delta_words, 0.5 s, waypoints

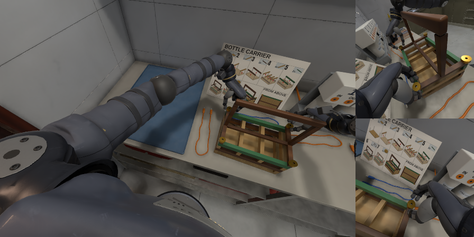R 499 502 317, -26 96 11, 38 0 93, 30, tips 15 24 124, 24 69 125, 6 69 125, -10 40 66, -22 39 60. L 251 506 413, -12 96 -25, -91 0 42, 30, tips 15 -24 125, 23 -69 125, 6 -69 125, -10 -40 65, -21 -39 59. Base. Head 25 55. Camera 643, 0 82 57, 100 0 0

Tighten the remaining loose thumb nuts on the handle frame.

R left 4 away 2 ccw 23t499500500i500500500m500500500r500500500l500500501 L left 2 away 4 ccw 19 open 1t500501500i500499500m500500500r500500501l500500500 B500500500 E501499
